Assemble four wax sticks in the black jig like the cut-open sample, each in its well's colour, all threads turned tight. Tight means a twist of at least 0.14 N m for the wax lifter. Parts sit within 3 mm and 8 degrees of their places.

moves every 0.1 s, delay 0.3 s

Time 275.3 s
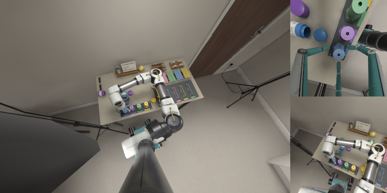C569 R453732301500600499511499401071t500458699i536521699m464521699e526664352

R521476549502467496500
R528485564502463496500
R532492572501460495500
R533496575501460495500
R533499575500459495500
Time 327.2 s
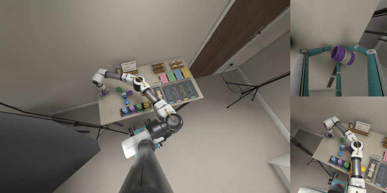C569 R389745349478597498403478492062t500463699i533519699m467519699e494669337

Rt500512497i484491496m516491496
hold
Rt500494502i498502501m502503501
R500498499i498505501
R500492499t500492502i497505501m502506501
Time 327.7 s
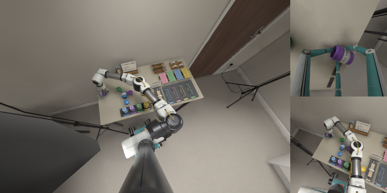C569 R389745349478597498403477492049t500474697i531514699m469513699e494669337

R500484498501499499500i496503500m503503500
R504473495505496497500i495501500m504501500
R511467491510490494500
R526470482519480486500i494499499m505499499
R541477474527469478500i494498499m506498499
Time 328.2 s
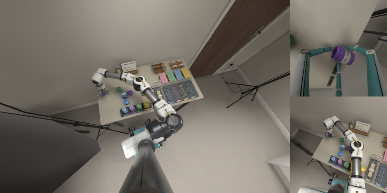C569 R389742349478598498403478491059t500466699i532519700m468519700e494668337

R551485467531462470500
R557490466531460465500i494498499m507497499
R559494465529460460500i493498499
R559497467526462457500i493497498m507497498
R552500471522468459500m508498498
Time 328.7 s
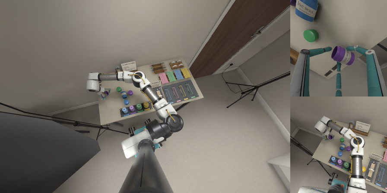C569 R404732342498597525411510455059t500466699i531519700m468519700e494655339

R543504476517475464500i492497498m508498498
R528508484511484474500
R516512490506491484500i491498499m508498499
R507512495503496492500
R503510498i490498499m509498499
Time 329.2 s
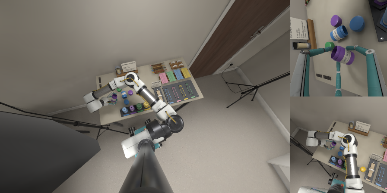C569 R428731334526574561463567435057t500466699i532517699m469517699e482645330

hold
R500503499
Ri489499498m510498498
hold
Rm511498498
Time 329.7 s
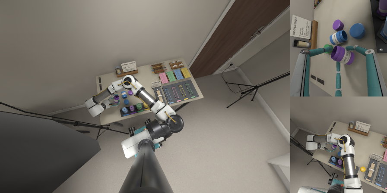C569 R430735333529571564470571436057t500466699i531517700m469517700e480648328

Ri489498498
Ri488498498
Rm512498498
hold
Ri487498498
R501498499
Rm513498498
hold
R500499499i486498497
Rm514498498
hold
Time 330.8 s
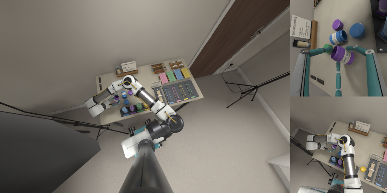C569 R430735333529571564470571436057t500466699i531517700m469517700e480648328

hold
R500504499i486498497
R500507499m515498497
R500507498i485498497
R499504497m516498497
R499502495499500500500
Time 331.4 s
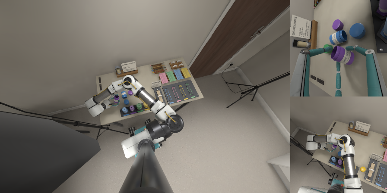C569 R430736333529571564470570436056t500466699i530517699m469517700e479649328

R498501494497500501500
R498502494493500503500m517498497
R498502495488500505500i484499497
R499503497481500509500
R501503499475500512500
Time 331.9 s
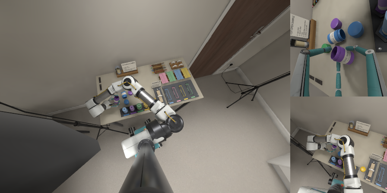C569 R430738332529572563470570435056t500466699i530517699m469517700e479650328

R502503503470500514500m518498497
R503503505468500515500
R504504506467500515500i483499497
R504503507469500515500
R503503505476500512500m518498496
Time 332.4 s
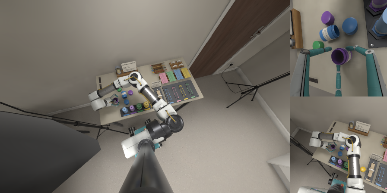C569 R429740330519589542463546420056t500466699i530517699m469517700e492651338

R501502503483500509500m519498496
R500501501
R499500499495500502500
R499500499i482499497
Rm519498496
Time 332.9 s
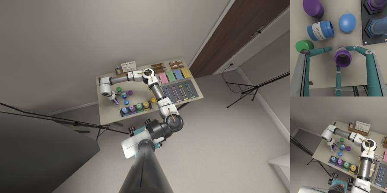C569 R428743329501600503458503409056t500466699i530517699m470517699e514661349

hold
Rm520498496
hold
Ri481499497
R499500499m520497496
hold
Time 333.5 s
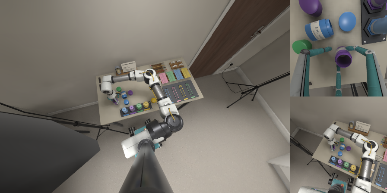C569 R428743329500600500458500409056t500466699i531517700m470517699e514661349

Ri480498496
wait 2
Rt500494500i486501497m515500497
Rt500489500i491504497m509504497
Rt500490500i493505498m507504498
Ri494504498m506504498
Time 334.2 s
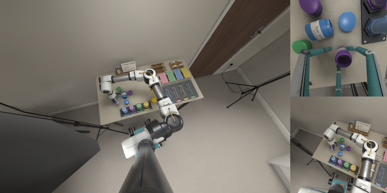C569 R428743329500600500458500409056t500466699i531518700m470517699e514661349

Ri496502499m504502499
Ri497501499m503501499
Ri499500500m501500500
Ri500499500m500499500
Ri501499500m498499500
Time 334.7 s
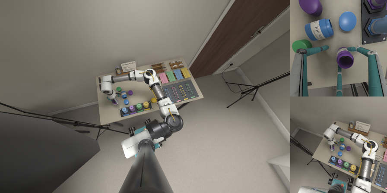C569 R428743329500600500458500409069t500455699i532524698m469523698e514661349

Ri502499500m497499500
Ri503499501m496500501
Ri505499501m495500501
Ri505500501m496500501
Rm497500500
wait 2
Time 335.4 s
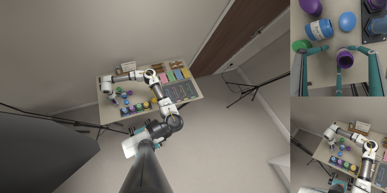C569 R428743329500600500458500409076t500455699i538523700m462523700e514661349

R499499497
R498497495
R497494492
R494490488
R494488486
R494489487
R496492490
